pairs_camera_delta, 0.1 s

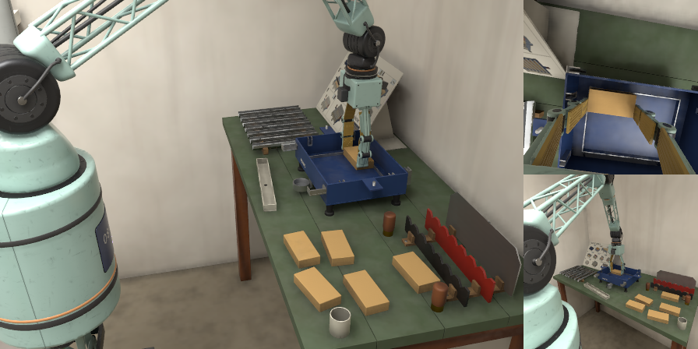R 280 -68 1572, 1 88 48, 23 47 -86, 109. Base. Camera 795, -3 -87 -49

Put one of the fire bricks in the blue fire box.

position x=+0 y=-1 z=+0 rotation rx=-0.1 ry=-0.1 rz=+0.2 grip=-8 | base forward=+0 left=+0 turn_left=+0.0
